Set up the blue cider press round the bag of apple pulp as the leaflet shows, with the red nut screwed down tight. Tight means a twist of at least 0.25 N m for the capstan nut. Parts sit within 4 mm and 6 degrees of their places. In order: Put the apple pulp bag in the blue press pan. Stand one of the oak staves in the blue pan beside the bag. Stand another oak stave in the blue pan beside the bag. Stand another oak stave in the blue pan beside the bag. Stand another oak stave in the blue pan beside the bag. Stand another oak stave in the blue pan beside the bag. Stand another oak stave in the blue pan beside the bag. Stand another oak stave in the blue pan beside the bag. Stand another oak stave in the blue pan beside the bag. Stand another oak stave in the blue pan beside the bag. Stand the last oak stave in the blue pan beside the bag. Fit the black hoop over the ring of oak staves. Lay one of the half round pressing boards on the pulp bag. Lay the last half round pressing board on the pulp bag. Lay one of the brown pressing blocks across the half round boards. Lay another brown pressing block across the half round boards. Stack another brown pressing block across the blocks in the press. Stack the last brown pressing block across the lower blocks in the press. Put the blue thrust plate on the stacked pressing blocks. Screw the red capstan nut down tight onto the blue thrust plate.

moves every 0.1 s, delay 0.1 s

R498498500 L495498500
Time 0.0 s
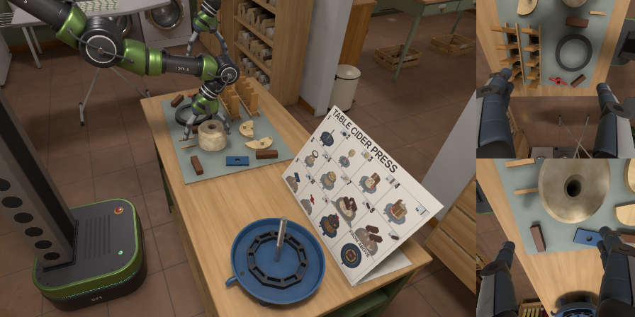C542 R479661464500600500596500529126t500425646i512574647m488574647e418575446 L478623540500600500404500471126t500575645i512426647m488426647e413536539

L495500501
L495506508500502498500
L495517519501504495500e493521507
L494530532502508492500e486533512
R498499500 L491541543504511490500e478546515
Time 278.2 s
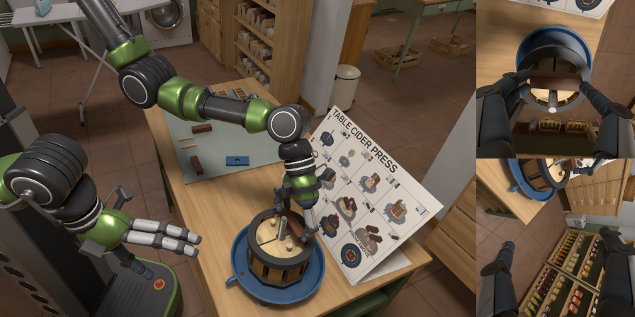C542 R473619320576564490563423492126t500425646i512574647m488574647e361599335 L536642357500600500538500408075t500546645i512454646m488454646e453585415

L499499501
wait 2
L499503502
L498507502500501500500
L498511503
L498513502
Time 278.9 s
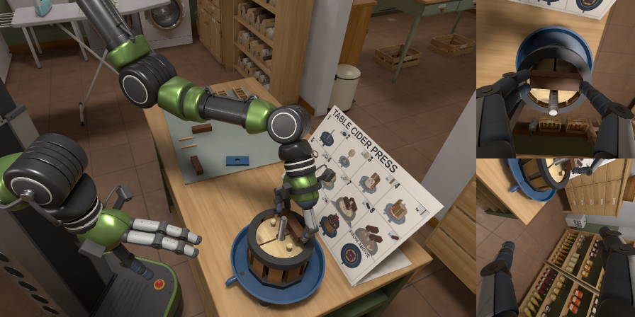C542 R473619320576564490563423492126t500425646i512574647m488574647e361599335 L536644358500600500538500407075t500546645i512454646m488454646e453585415

L499513502
L499512501
hold
hold
hold
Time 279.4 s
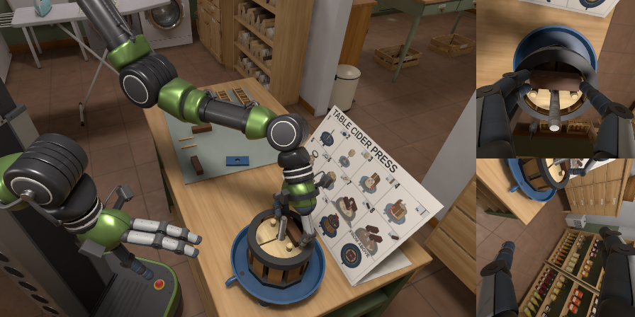C542 R474619320576564490563423492126t500425646i512574647m488574647e361599335 L536649358500600500537500407075t500546645i512454646m488454646e453585415

hold
Lt500495500i500504500m500504500
Lt500501500i500500501m500500501
Lt500502500i500498500m500498500
Lt500503500i500497500m500497500
Lt500503500i500496500m500496500
Lt500508500i500493500m500493500
Lt500511500i500490500m500490500
hold
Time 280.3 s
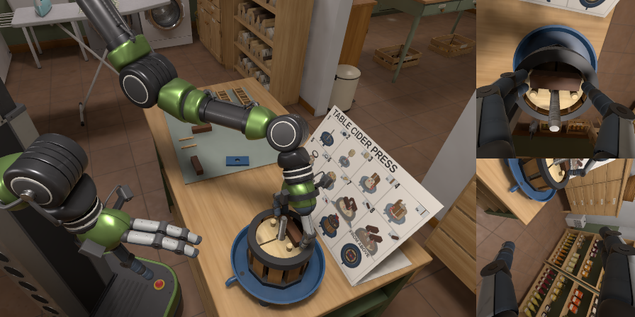C542 R473619320576564490563423492126t500425646i512574647m488574647e361599335 L536649358500600500537500407088t500553645i512447647m488447647e453585415

hold
hold
L499494500t500501500
L499483500
L498469502
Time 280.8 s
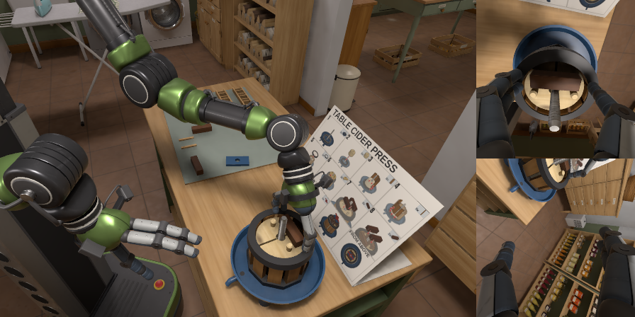C542 R473619320576564490563423492126t500425646i512574647m488574647e361599335 L536648358500600500537500407102t500560645i512441647m488441647e453585415

L497457504
L493454509500499500500
L488458516500499499500
L481470527499498498500
L472485539498497498500
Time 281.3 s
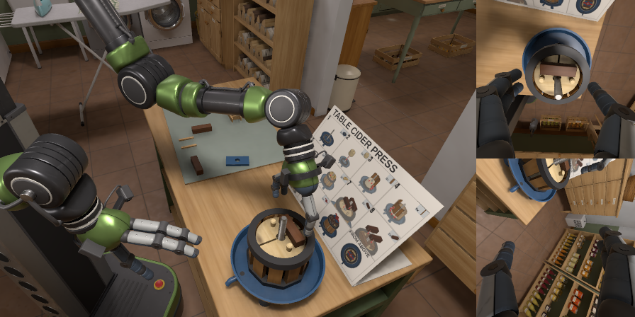C542 R473619320576564490563423492126t500425646i512574647m488574647e361599335 L534632361501600500538499408102t500560645i512441647m488441647e449588418

L464500550498497498500
L458513558498497498500
L454521563499498498500
L453526564500498498500
L452527564
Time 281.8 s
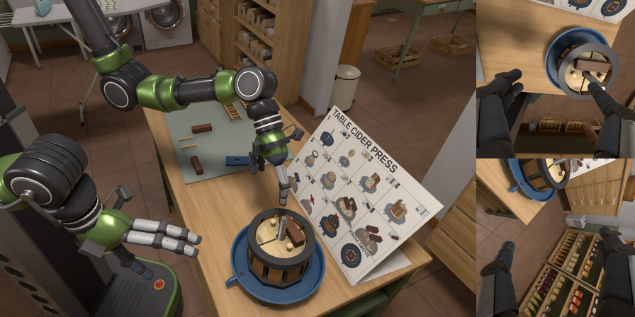C542 R473619320576564490563423492126t500425646i512574647m488574647e361599335 L520634382505600497541495409102t500560645i512441647m488441647e428598432

L452529563501501500500
L452529563502503501500
L452530563502504501500
L452531562502504501500
L452531562502504502500
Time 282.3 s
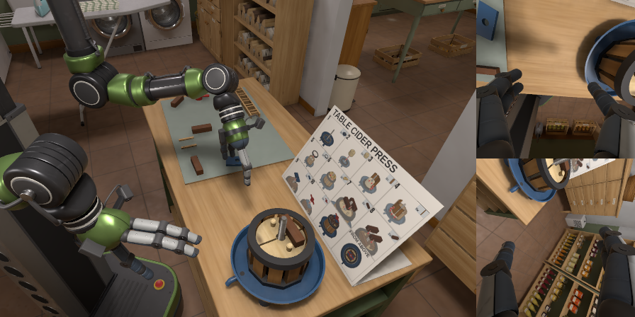C542 R473619320576564490563423492126t500425646i512574647m488574647e362599335 L501646409505600498539496408102t500560645i512441647m488441647e404600439

L452531561502503503500
L452531561502503503500
L452532561
L452533561502501502500
L456534556501500502500
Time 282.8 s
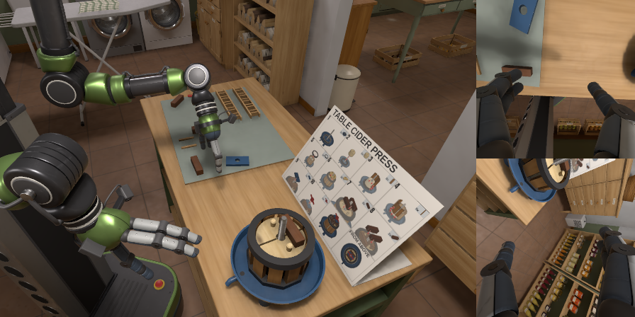C542 R473619320576564490563423492126t500425646i512574647m488574647e362599335 L482659434502600499536498407102t500560645i512441647m488441647e389598435

L462535548
L472535536501499502500
L483533522
L491527511
hold
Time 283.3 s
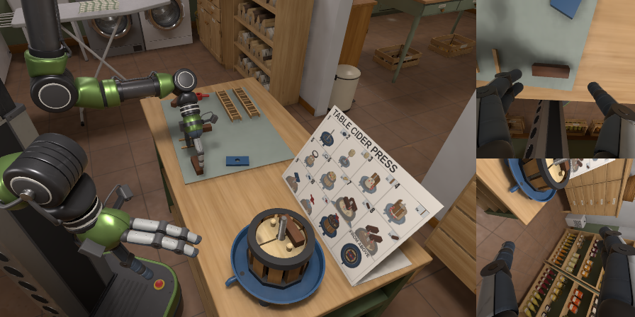C542 R473619320576564490563423492126t500425646i512574647m488574647e362599335 L470673450500600499536499407102t500560645i512441647m488441647e389598429

L499507502
hold
hold
hold
hold
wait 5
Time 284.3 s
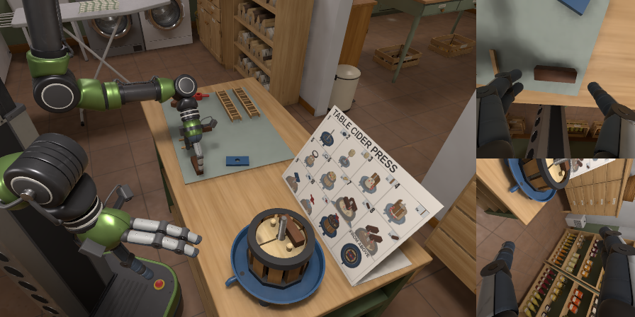C542 R473619320576564490563423492126t500425646i512574647m488574647e362599335 L470676451500600500536500407102t500560645i512441647m488441647e389598429

L499506499t500495500i500505500m500505500
L499513499
L499518499t500495500i500505500m500505500
L500518500t500495500i500505500m500505500
L500514500t500495500i500505500m500505500
L499509500t500495500i500505500m500505500
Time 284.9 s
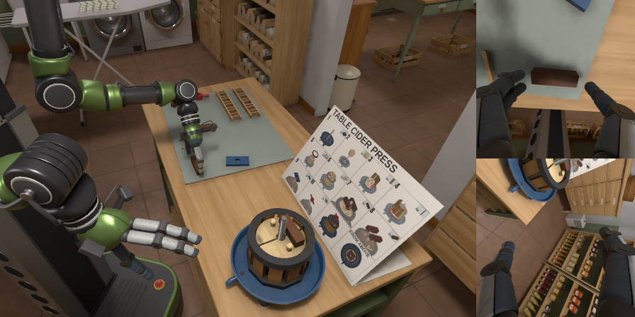C542 R473619320576564490563423492126t500425646i512574647m488574647e362599335 L470681451500600500536500407089t500554645i512447647m488447647e391598430

Lt500495500i500505500m500505500
L499501500t500495500i500505500m500505500
Lt500495500i500505500m500505500
Lt500495500i500505500m500505500
Lt500498500i500501500m500501500
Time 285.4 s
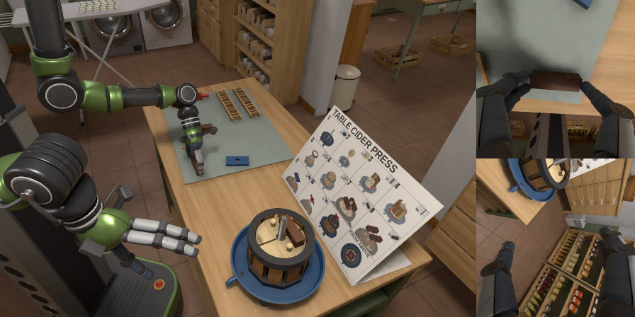C542 R473619320576564490563423492126t500425646i512574647m488574647e362599335 L470683451500600500536500407076t500547645i512453647m488453647e391599430

Lt500495500i500503500m500503500
Lt500491500i500506500m500506500
Lt500490500i500507500m500507500
L499494500t500490500i500508500m500508500
L499483500i500509500m500509500
L502472495
L506465487500501500500
L514463472
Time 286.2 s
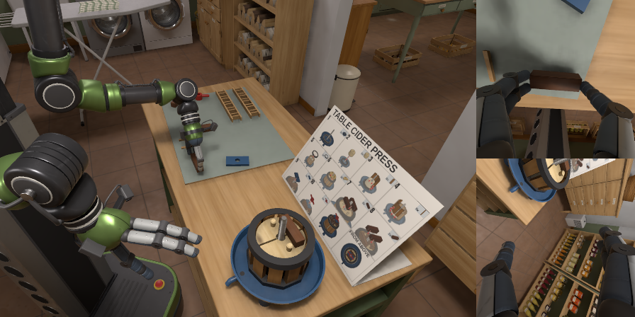C542 R473619320576564490563423492126t500425646i512574647m488574647e362599335 L470676450500600500536500407075t500546646i512454647m488454647e389598430

L524464456500502501500
L532466443500503501500
L536468434500503501500
L538469430
L538470428499502500500
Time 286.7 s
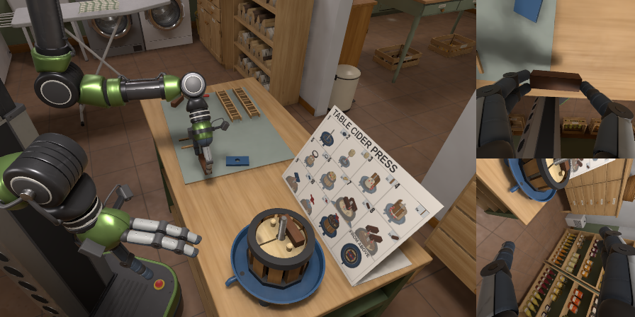C542 R473619320576564490563423492126t500425646i512574647m488574647e362599335 L481664431499600502533502406075t500546646i512454647m488454647e389599436

L538470428
L538470428499500499500
L538470428499499499500
L539470427499498499500
L539470428499498499500
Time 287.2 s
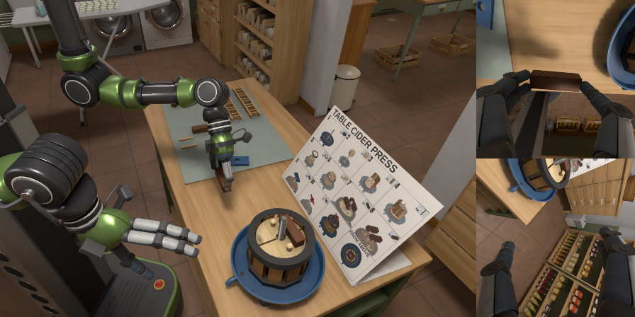C542 R474619320576564490563423492126t500425646i512574647m488574647e362599335 L497651398499600502533502406075t500546646i512454647m488454647e410600438

L539470428499498499500
L539470429499498499500
L540471429499497499500
L539474432
L537478436498498499500
